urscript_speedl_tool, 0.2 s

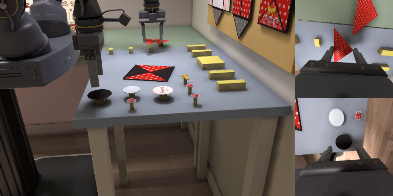R -144 235 642, 0 100 0, 5 0 -100, 78. L 14 252 1142, 0 100 0, 100 0 6, 63. Camera 313, -2 43 90, 100 4 0

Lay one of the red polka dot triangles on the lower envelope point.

speedl(in_tool([-0.001, -0.001, -0.001, 0.00, 0.00, 0.00]), a=5) # right
rq_move(75) # right
speedl(in_tool([-0.201, -0.050, -0.034, 0.00, -0.01, 0.25]), a=5) # left
rq_move(117) # left
